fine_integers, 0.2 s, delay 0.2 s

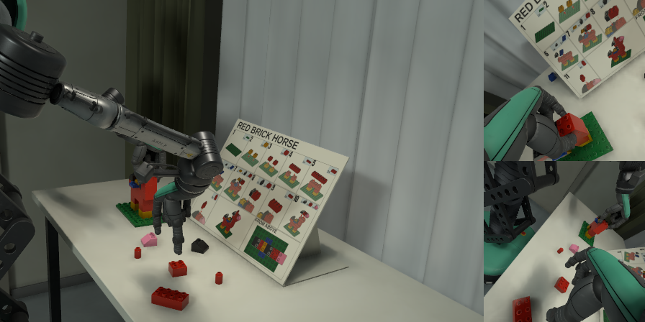R 338 -349 112, 0 1 -100, -5 100 1, 53, tips 15 2 125, 15 96 126, 6 44 75, -10 40 66, -22 39 59. L 423 -2 118, 0 0 -100, -100 -4 0, 17, tips 15 -24 124, 15 -67 125, 7 -45 63, -10 -43 56, -22 -42 51. Camera -11 -1219 537, 48 83 -27, 87 -49 6
33787,-34911,11170,828,-31364,-120,5300,1484,182,12478,1504,9565,12554,615,4399,7452,-1004,3973,6593,-2165,3875,5931,42309,-158,11789,22609,-21746,-34,1749,1491,-2352,12406,1478,-6704,12546,663,-4497,6268,-1042,-4320,5606,-2210,-4201,5125

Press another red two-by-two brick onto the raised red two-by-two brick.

35267,-37247,10525,-2822,-31247,-130,3457,1496,1356,12455,1505,7813,12555,613,4400,7463,-1037,3987,6551,-2145,3873,5930,42293,-156,11948,22618,-21745,-65,2724,1478,-1592,12401,1473,-7627,12540,662,-4397,6668,-1042,-4270,5806,-2210,-4151,5325
